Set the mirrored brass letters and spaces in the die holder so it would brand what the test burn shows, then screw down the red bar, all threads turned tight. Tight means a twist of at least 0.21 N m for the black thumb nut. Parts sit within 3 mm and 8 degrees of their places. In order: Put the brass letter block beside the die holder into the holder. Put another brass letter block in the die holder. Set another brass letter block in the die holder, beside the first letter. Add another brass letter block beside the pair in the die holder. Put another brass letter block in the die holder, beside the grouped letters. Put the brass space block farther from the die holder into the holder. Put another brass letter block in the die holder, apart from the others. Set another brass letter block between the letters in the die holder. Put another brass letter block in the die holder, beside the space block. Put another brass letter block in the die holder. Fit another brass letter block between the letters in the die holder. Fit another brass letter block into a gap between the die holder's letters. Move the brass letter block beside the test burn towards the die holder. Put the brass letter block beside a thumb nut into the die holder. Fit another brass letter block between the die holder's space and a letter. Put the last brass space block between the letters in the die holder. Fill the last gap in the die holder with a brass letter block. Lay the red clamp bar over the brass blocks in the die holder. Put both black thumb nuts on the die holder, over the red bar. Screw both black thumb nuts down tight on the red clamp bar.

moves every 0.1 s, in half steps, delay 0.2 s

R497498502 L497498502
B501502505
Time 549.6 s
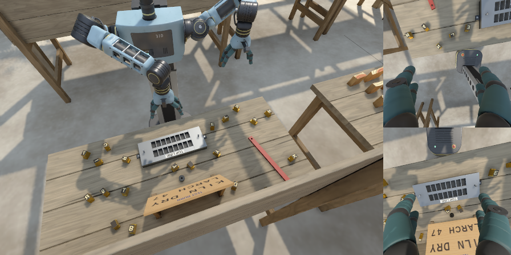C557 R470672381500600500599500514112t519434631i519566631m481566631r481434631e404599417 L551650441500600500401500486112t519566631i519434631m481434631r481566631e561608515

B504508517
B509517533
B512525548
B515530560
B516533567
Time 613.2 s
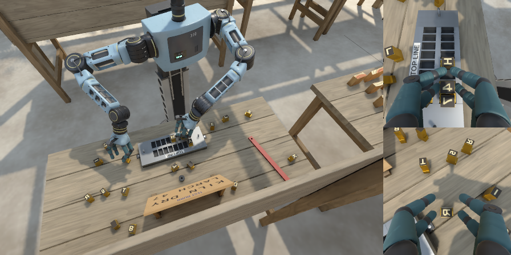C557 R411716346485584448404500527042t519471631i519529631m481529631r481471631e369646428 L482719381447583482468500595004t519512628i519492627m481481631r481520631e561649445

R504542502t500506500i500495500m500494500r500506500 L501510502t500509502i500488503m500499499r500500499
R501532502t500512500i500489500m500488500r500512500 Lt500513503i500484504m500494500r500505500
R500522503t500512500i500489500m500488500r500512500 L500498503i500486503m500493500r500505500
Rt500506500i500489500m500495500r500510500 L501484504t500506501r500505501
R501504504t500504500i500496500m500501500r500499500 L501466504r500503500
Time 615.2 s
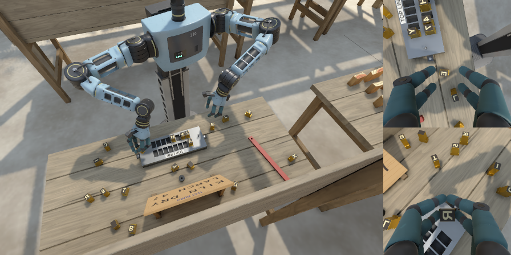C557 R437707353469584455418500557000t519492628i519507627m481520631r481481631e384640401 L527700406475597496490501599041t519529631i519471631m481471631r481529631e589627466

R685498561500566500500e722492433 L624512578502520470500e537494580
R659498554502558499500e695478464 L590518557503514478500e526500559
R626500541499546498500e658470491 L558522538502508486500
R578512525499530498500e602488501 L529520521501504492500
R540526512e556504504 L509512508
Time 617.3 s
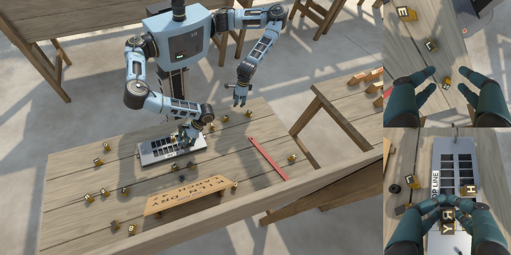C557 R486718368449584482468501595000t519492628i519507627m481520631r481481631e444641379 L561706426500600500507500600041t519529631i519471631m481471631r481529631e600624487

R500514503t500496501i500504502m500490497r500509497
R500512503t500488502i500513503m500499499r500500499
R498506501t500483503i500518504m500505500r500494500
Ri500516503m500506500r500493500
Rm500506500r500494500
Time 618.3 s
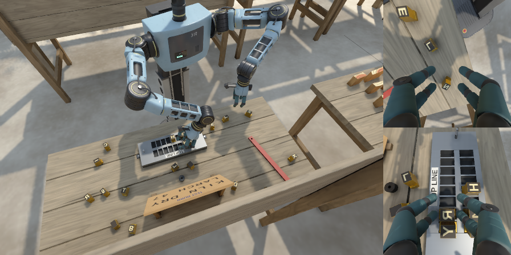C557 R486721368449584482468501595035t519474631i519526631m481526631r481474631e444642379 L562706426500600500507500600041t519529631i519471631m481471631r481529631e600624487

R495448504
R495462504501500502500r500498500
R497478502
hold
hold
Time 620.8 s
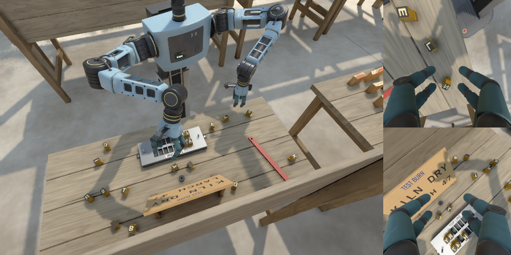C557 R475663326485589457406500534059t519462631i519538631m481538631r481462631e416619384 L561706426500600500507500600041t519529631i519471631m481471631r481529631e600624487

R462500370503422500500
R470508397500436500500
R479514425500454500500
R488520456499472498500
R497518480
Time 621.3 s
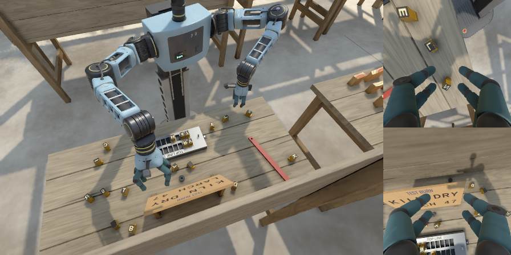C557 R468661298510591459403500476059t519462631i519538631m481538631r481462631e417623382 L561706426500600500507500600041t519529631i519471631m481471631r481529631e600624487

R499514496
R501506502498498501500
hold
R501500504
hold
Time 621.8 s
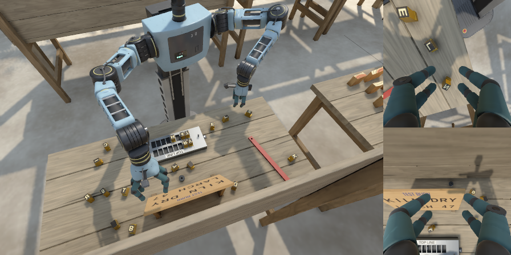C557 R467664293514590460405501468059t519462631i519538631m481538631r481462631e420625381 L561706426500600500507500600041t519529631i519471631m481471631r481529631e600624487

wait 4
R501498504
hold
R501496504
R501496504
hold
hold
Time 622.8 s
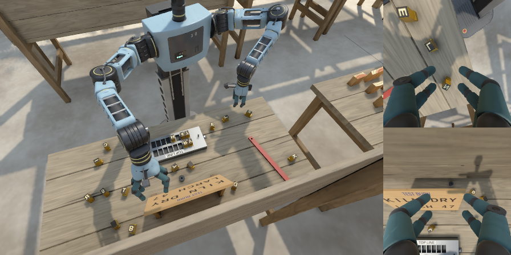C557 R467664293514590460405500467059t519462631i519538631m481538631r481462631e420625381 L561706426500600500507500600041t519529631i519471631m481471631r481529631e600624487

B500499499
B505495493
B512486482
B521476468
B528466456
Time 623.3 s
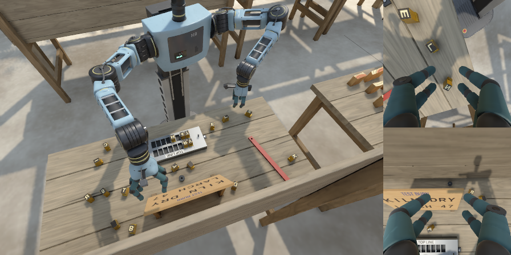C557 R464663293513590459405500469059t519462631i519538631m481538631r481462631e419625381 L560706424500600499508501600041t519529631i519471631m481471631r481529631e599624485

B534459447
B538453441
B540451437
B539451437
B537453440
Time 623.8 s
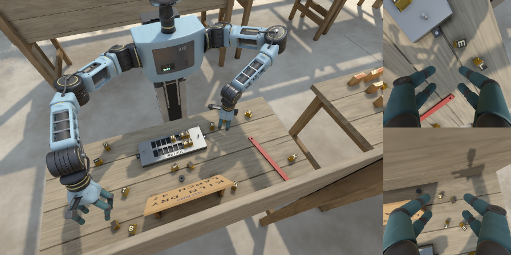C557 R424665274507591458401500484059t519462631i519538631m481538631r481462631e393625369 L539706388500600500524500597041t519529631i519471631m481471631r481529631e587624442

B534458446
B528465455
B521474466
B514484479
hold
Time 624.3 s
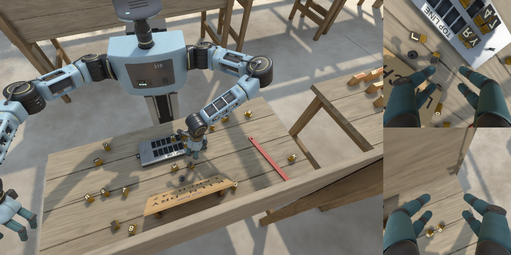C557 R367665262498591458400501505059t519462631i519538631m481538631r481462631e356625362 L503706349501600500544500590041t519529631i519471631m481471631r481529631e563624392

hold
hold
hold
hold
hold
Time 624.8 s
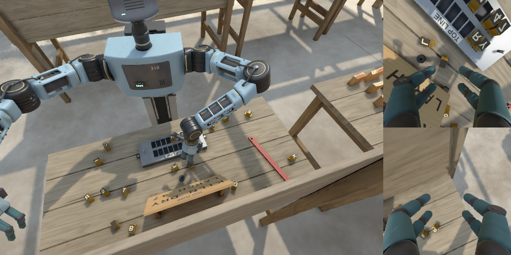C557 R359663263496590457400500509059t519462631i519538631m481538631r481462631e350625361 L498706345500600500547501588041t519529631i519471631m481471631r481529631e558624385

hold
hold
hold
hold
hold
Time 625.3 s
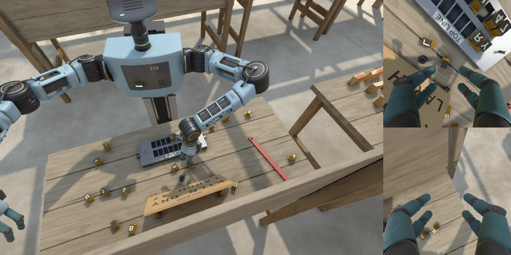C557 R357664262496590458400500509059t519462631i519538631m481538631r481462631e350625361 L497706344500600500547500588041t519529631i519471631m481471631r481529631e558624384

hold
R511504504500504500500
R526512507497510500500t500505500i500495500m500495500r500505500
R562534515496524501500
R599556519494538502500t500505500i500495500m500495500r500505500
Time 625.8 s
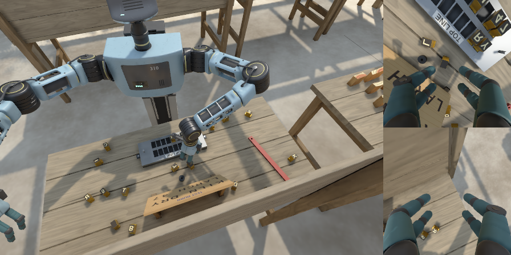C557 R358665262496590458401500510059t519462631i519538631m481538631r481462631e350625361 L497706344500600500547500588041t519529631i519471631m481471631r481529631e558624384

R632574523492552503500t500505500i500495500m500495500r500505500
R652586526490560503500t500502500i500498500m500498500r500502500
R661594527490564503500t500505499i500492499m500492499r500508499
R661602527488564504500t500502500i500497500m500497500r500503500
R655622526491562505500t500505499i500492499m500492499r500508499
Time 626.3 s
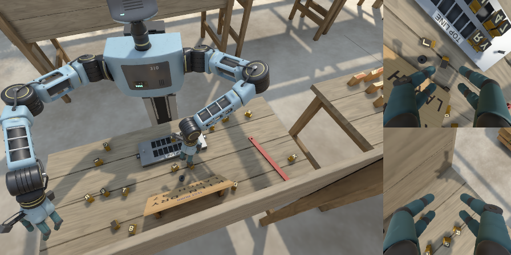C557 R382679266479588457409499542046t519469631i519531631m481531631r481469631e354626358 L497706344500600500547500588041t519529631i519471631m481471631r481529631e558624384

R641642524492556506500t500499500i500501500m500501500r500499500
R604642520494542505500t500499500
R567624514494526502500
R530586509497512500500
R509550505
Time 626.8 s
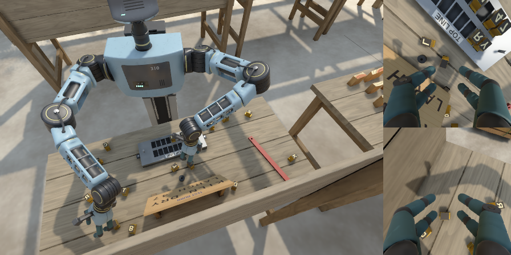C557 R411707270459584465433499574040t519471631i519528631m481528631r481472631e383637347 L498706344500600500547500588041t519529631i519471631m481471631r481529631e558624384

R499520506
hold
R498500501
hold
hold
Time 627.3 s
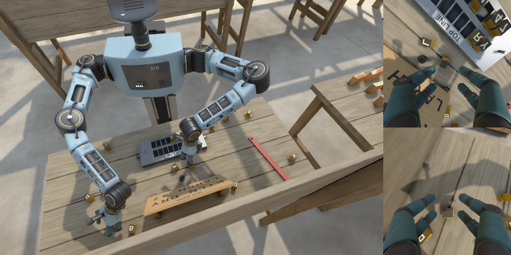C557 R413716271458584465436500577041t519471631i519529631m481529631r481471631e390645347 L498706344500600500547500588041t519529631i519471631m481471631r481529631e558624384

R498504504 L501488502500498500500
R499510506 L504478502500496500500
R499522506 L513476497501486502500
R499532506500502500500 L525484493501474504500
R499540506 L545492486503456508500
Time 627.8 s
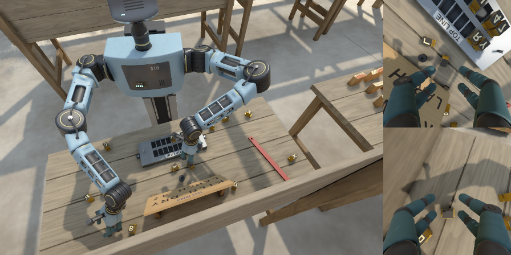C557 R413717271458584465436500577041t519471631i519529631m481529631r481471631e390645347 L498704344500600500546500589041t519529631i519471631m481471631r481529631e558624385

R499540506t500505500i500494500m500495500r500505500 L562496479504440512500
R500534503t500511500i500488500m500488500r500511500 L582498472502420516500
R500522503t500512500i500488500r500511500 L597500468499404518500e544518562
R498512504t500507500i500493500 L609500463498392520500
R498504504t500500499i500497499m500497499r500503499 L614498461495386519500
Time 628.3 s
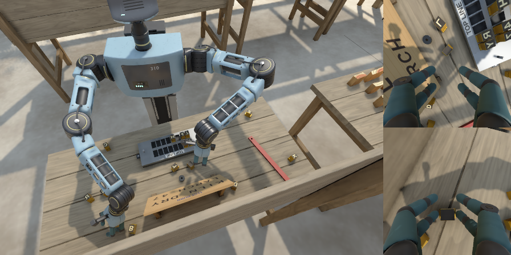C557 R414725271458584466436500577027t519478631i519522631m481522631r481477631e393650347 L510702339491600500506500600041t519529631i519471631m481471631r481529631e564626392

Rt500501498i500495497m500492497r500507497 L617498462492384519500
R497498502t500504498i500492496m500489496r500511496 L617500462488382517500
R497484502m500489496 L617500462484382515500
R497464502 L614500461480382510500
R498438501t500501500 L614498461478382507500
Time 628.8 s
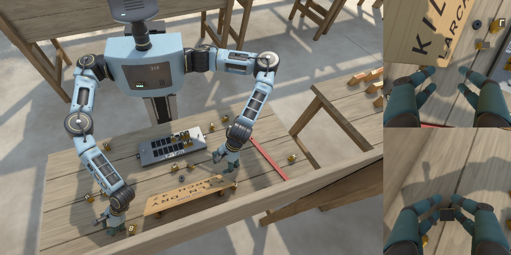C557 R414726271458584466436500577012t519485629i519512628m481520631r481480630e394651347 L535703330483597483428499569042t519529631i519471631m481471631r481529631e573631408

R498418504 L613498463477382503500
R501412507499496498500e474446495 L612496461477382500500
R505422513499490498500e470446498 L610498459476382496500
R517448528500476500500 L605498459477386493500
R529474546501460502500 L599498461479392489500
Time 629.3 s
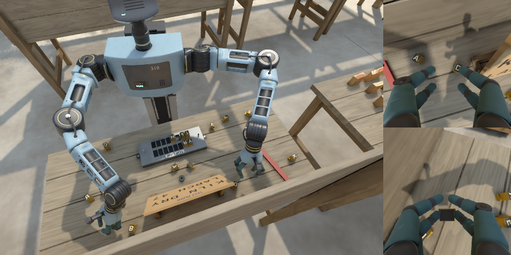C557 R414714272458584465436500577007t519486629i519510627m481520631r481480630e389643346 L559703322501593463400500496042t519529631i519471631m481471631r481529631e575635416

R548492571501438502500 L586496464483404488500
R563498593500420500500 L571500470487420487500
R579498614502402499500 L551518478491440489500
R588498629502390499500 L536538484494458489500e475504438
R596498639502382499500 L518558491497474492500e477508447
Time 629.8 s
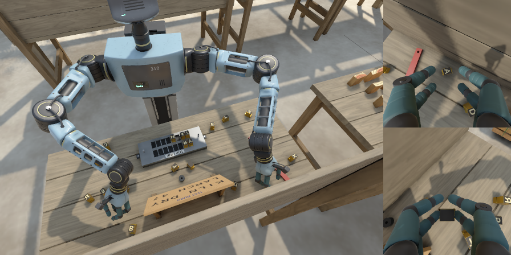C557 R424707284475583450411500545007t519486629i519510627m481520631r481480630e377634348 L582703314538586467435499424042t519529631i519471631m481471631r481529631e573634407

R599500643502378499500 L506564495
R600500645503378500500 L499550498
R600500648503378500500e482486509 L497528500499500498500
R597498647502376499500e501482504
R597498647502376499500e516476498
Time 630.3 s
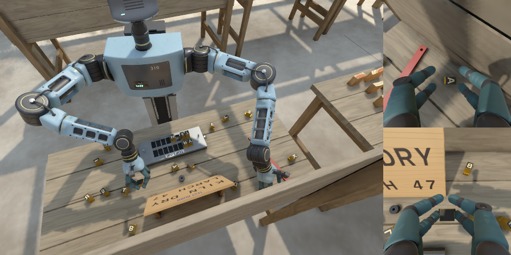C557 R446707313521584449408499460007t519486629i519510627m481520631r481480630e365630352 L587715312546584472448500415042t519529631i519471631m481471631r481529631e569636398

R596498649502376499500e539468492
R595498647502378499500
R588498639502386499500
R579498626503396498500
R564498605503414498500
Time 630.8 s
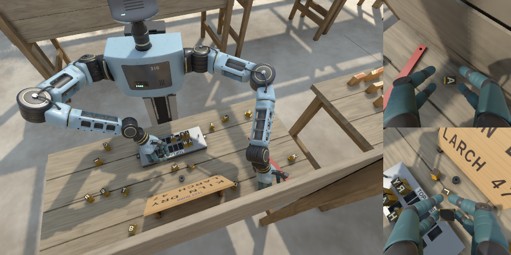C557 R467707345552584486475499403007t519486629i519510627m481520631r481480630e370624351 L586715312546584471448500415042t519529631i519471631m481471631r481529631e569637397

R550498583502432496500
R533500558500454497500
R518506536500472497500
R508522517500486500500
R502540509
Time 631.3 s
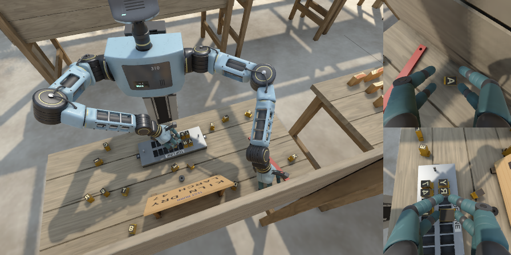C557 R479708365552584515529500404007t519486629i519510627m481520631r481480630e384623349 L586715312546584471448500415042t519529631i519471631m481471631r481529631e569637397

R498546504500498500500
R498540504
R497522502
R497510502
hold
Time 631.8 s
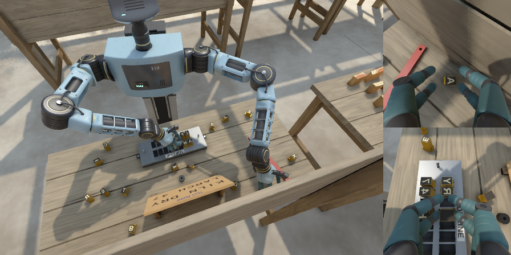C557 R480716366551584518533500406007t519486629i519510627m481520631r481480630e387628347 L586715312546584471448500415042t519529631i519471631m481471631r481529631e569637397

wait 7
L497498502
hold
hold
hold
hold
hold
L497496502
hold
hold
hold
hold
hold
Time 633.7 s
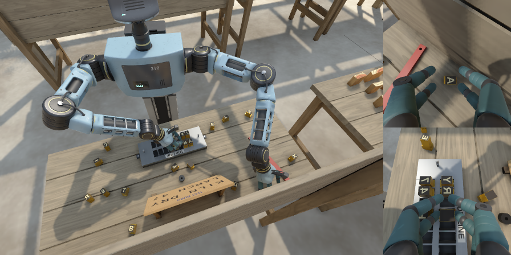C557 R480716366552584518533500405007t519486629i519510627m481520631r481480630e387629347 L586715312546584471448500415042t519529631i519471631m481471631r481529631e569637397

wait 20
R497500502 L497504500
R496502501500502500500 L499510498
R496506501 L501522494
R496508501 L503530490500498500500
R497512502 L501538489
R497514502e510502500 L502538486t500494500i500506500m500505500r500494500
R497514502e509504498 L501532489t500488500i500512500m500511500r500488500
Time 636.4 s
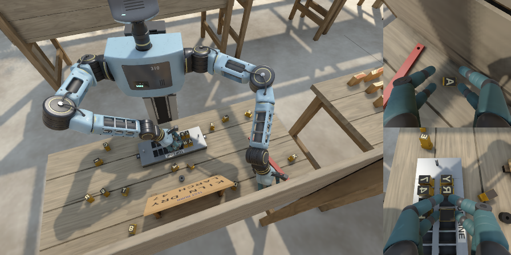C557 R480717366552584518532500405007t519486629i519510627m481520631r481480630e388629347 L587718311546584471448500415042t519529631i519471631m481471631r481529631e568638395

R497514502t500499500 L499522493t500488500i500512500m500511500r500488500
R498512501t500497501i500504502m500494498r500506498 Lt500494500i500506500m500510500r500490500
R497512502t500492502i500511504m500501500r500499500 Lt500496500i500505500m500499500r500501500
Rt500489502i500515504m500506501r500495501 Lt500498498i500504498m500505498r500495498
R498500504i500513502m500506500r500494500 L498496501t500495497i500509496m500510496r500490496
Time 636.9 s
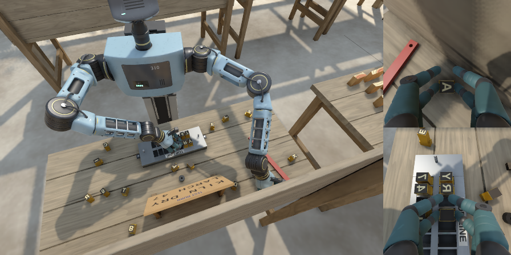C557 R479720366552584518532500405007t519486629i519510627m481520631r481480630e389630347 L587725308546584472448500414020t519518631i519481631m481479631r481520631e565641391

R498486504i500508501m500506500r500495500 L498484504t500493497i500511495m500514495r500486495
R498466504t500498500m500503500r500497500 L496466508
R497440502m500501500r500499500 L494438515t500497499i500505498m500513496
R496420501 L489418521
R492418499500504500500 L486412524
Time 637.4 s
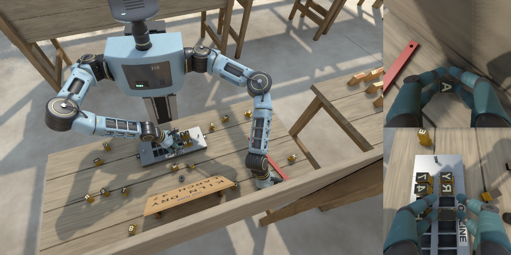C557 R480720366552584518532500405034t519475631i519525631m481526631r481474631e389630347 L587724308546584472448500414001t519510628i519492627m481480631r481519631e565640392

R482428494500510500500t500497500i500504500m500503500r500497500 L480420526500498500500
R464454477500526500500e461454518 L465446527502494499500
R442476462500544500500i500503500e453448524 L443472532502490499500
R410492441500568500500m500501500e428458531 L412490541500482500500
R384498423500588500500 L384496553500478500500e493488488
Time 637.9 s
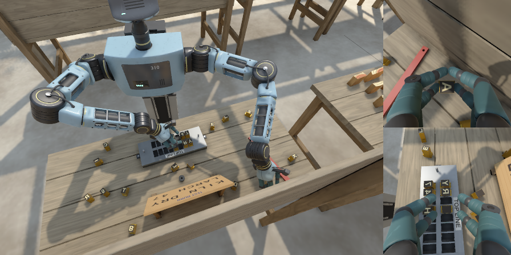C557 R477704364553584514526500403039t519472631i519528631m481528631r481472631e381621349 L584708313547584472449500414000t519509628i519494626m481480631r481519631e570635400

R361500410500604500500 L356496566500472500500e484488470
R348500400500614500500e354564553 L337496577502468499500e474488454
R342500395500620500500e364576563 L323498582501466502500e464492437
R337500392498622501500e385578567 L318500586501464502500e448496424
R334500391498624501500 L317500587501464502500e434500412
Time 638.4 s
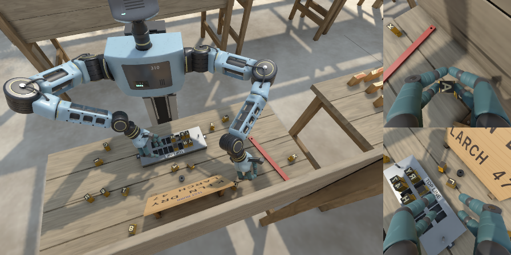C557 R453703346551584480463501407041t519471631i519529631m481529631r481471631e358620357 L560707324551584480464499407000t519509628i519494626m481480631r481519631e568633397

R333502394500624503500 L318500589503464500500e418508404
R332502395500624503500 L317500587503464500500e400514401
R333502397498622504500 L315500588503464500500e381504403
R336500400498620504500 L312500588501464502500e357484408
R342500405498616504500 L315500588501462502500e343482422
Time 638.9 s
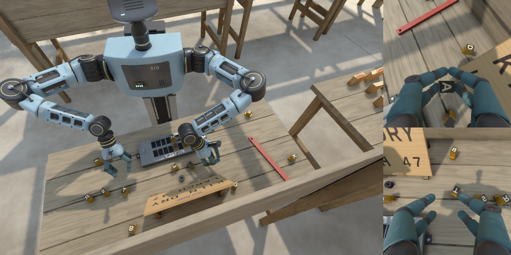C557 R418704322517584449404502472041t519471631i519529631m481529631r481471631e339631370 L521707342555584493489499401000t519509628i519494626m481480631r481519631e554633379

R360500419500604503500 L317498587501462502500e338486439
R383506434500588503500 L324498587501464502500e340504458
R415526452500566503500 L338498581502468503500
R443548469500546503500 L357500574502472503500
R470558485 L386500559502476503500
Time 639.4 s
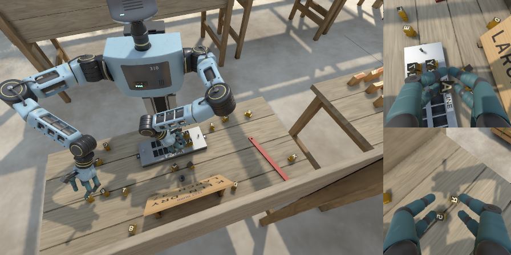C557 R385704302474585453413501550041t519471631i519529631m481529631r481471631e340632369 L481707360555583507515499401000t519509628i519494626m481480631r481519631e521631362

R488554494500512503500 L415500544501482502500
R497536500 L447504529500488503500
L469510519
L487526510500496503500
R502498503 L497542505
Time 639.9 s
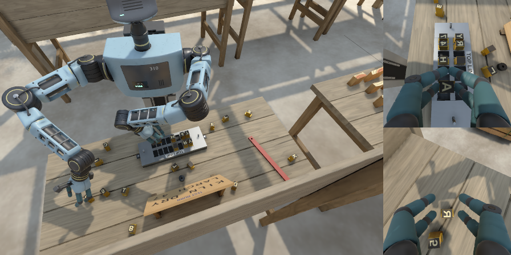C557 R376715298464584460426500567041t519471631i519529631m481529631r481471631e344636365 L457707371553583517531500405000t519509628i519494626m481480631r481519631e501636361

L500544503
L500536503
L501520502
L501508502
hold
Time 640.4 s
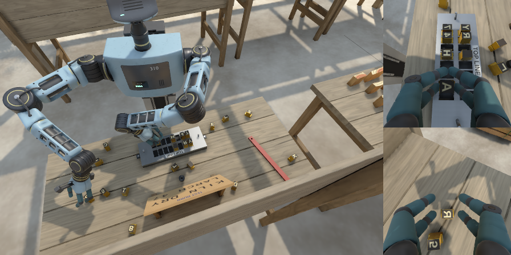C557 R376715298464584460426500567041t519471631i519529631m481529631r481471631e344636365 L456715372552584518533500405000t519509628i519494626m481480631r481519631e498640361

hold
R502504503 L502500503500500497500
R504510505498498501500 L501502504502500493500
R505522506 L501506504
R505532506 L500508503
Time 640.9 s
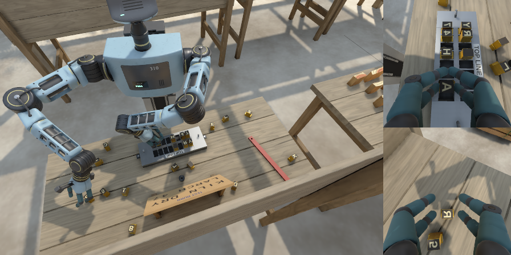C557 R377716298463584460426500567041t519471631i519529631m481529631r481471631e344636365 L456716372552583518533500405000t519509628i519494626m481480631r481519631e498641361

R504540505 L501510502
R504540505t500506500i500494500m500494500r500505500 L501512502
R502532503t500512500i500488500m500488500r500511500 L502514503
R502522503t500512500i500488500m500488500r500512500 L502516503i500500501
R502512503t500505500i500493500m500493500r500510500 L501514502t500504501i500495502m500508497r500492497
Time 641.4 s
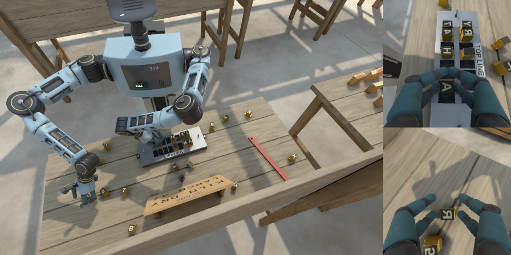C557 R377723298463584459425500567036t519474631i519526631m481526631r481473631e346639363 L455719372554582519533500405000t519509628i519494626m481480631r481519631e496642362

Rt500504500i500495500m500501500r500499500 L501510502t500511503i500487504m500500499r500500499
Rt500502499i500497499m500495498r500504499 L501506502t500515503i500482504m500495500r500506500
R501496502t500505498i500493497m500489497r500509497 L501500502t500513502i500484502m500494500r500507500
R501482502t500507497i500489495m500485495r500514495 L501484502m500495501
R501464502i500491496 L502466503i500495500
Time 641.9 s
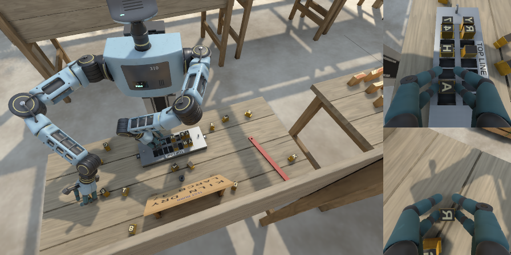C557 R377726298463584459425500567015t519485631i519516631m481521631r481479631e346640363 L456721372554582519533500405024t519521631i519481630m481477630r481522631e495644362

R502436503t500503499m500486495e487472513 L502440503t500501500m500499500r500501500e508486497
R502418503e482466516 L504422505e512458499
R504412505500496500500i500499500e482466519 L507416505500498500500e513454497
R508422507500488500500e480472520 L509424505500494497500t500503500i500497500m500497500r500503500e516446500
R517448515500474500500 L517452509500486497500e520464500
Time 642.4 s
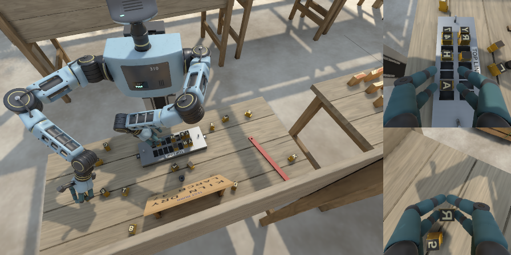C557 R377715298464584459425500566000t519491628i519506626m481519631r481480631e344637365 L456711372554582518532500405036t519526631i519474631m481474631r481526631e497640361

R527474522500456500500 L530476515502476499500
R544490534500434500500 L550492522502460499500
R559496546500414500500 L568498528502444499500
R576496562500398500500 L588500538503426498500
R589498575500386500500 L604500546503412498500
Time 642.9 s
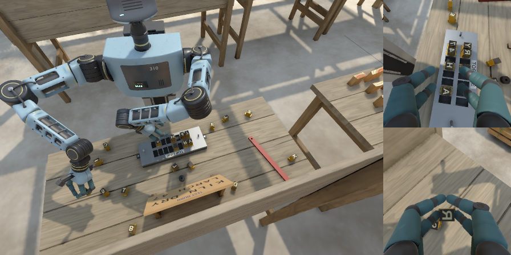C557 R383707302478584450409500541000t519490628i519506627m481519631r481480631e338634371 L461703375550582528548500412041t519529631i519472631m481471631r481529631e504632361

R599498585500380500500 L621498550503398498500
R603498590500378497500 L633498553505388496500
R607496594500378497500 L640500556506382498500
R608496596500378497500 L642500559506380498500
R606496597500378500500 L644500560504378499500
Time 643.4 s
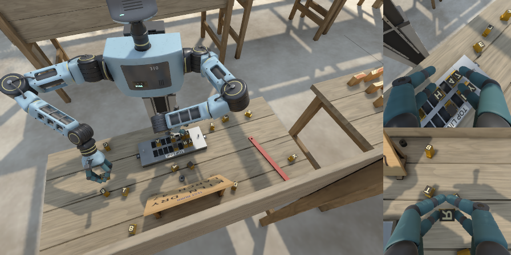C557 R403707318522584451409500458000t519490628i519506627m481519631r481480631e330637384 L485703385521581555594500465041t519529631i519471631m481471631r481529631e538631368

R605498598500378500500 L642498562506378501500
R602498598502380499500 L639500561507378502500
R602498598502386499500 L639500561507380502500e515580818
R599498598503398498500 L641502560507380502500e454562792
R598498596502412499500 L644502560506380501500e414530750
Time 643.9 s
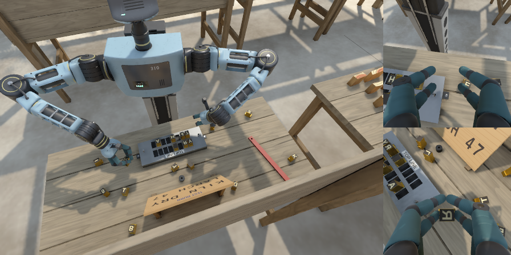C557 R426707340552584486476499403000t519490628i519506627m481519631r481480631e331636381 L514702397466578552585502553041t519529631i519471631m481471631r481529631e576638421

R597498595502434499500 L646504561506380501500e399496698
R595498593502454499500 L646502564506380501500e404452646
R589498588e579500436 L646502564504380502500e414416605
R583498580502488499500e578500444 L645500562503382500500e432392566
R570498570 L640500558502388499500e449392535
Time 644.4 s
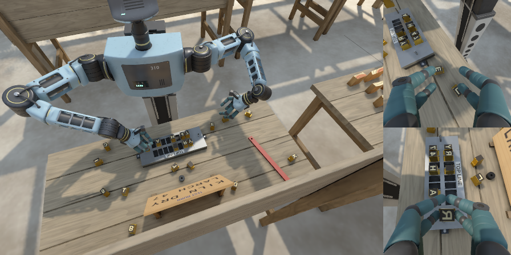C557 R445707359552584514528499404000t519490628i519506627m481519631r481480631e346633363 L541703407435575512520501598041t519529631i519471631m481471631r481529631e561644473

R557498557 L629498554502398499500e463402514
R540498542 L611498548500410497500e476422501
R527500527 L593500541499424498500e484440495
R515510516 L570512531499442498500e495462491
R507522509 L550526525499458498500e507480487
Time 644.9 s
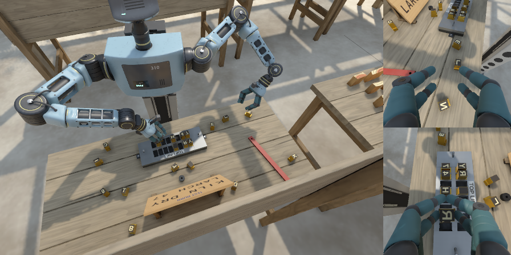C557 R461707373551584518533500406000t519490628i519506627m481519631r481480631e361633353 L571703418447574459438499579041t519529631i519471631m481471631r481529631e550624482

R501536504 L530546515502474499500e523492477
R498546501 L516560508502484499500e533502471
R498540501 L507556505e532500470
R498526501 L502538503e524502479
L498518504e513500487
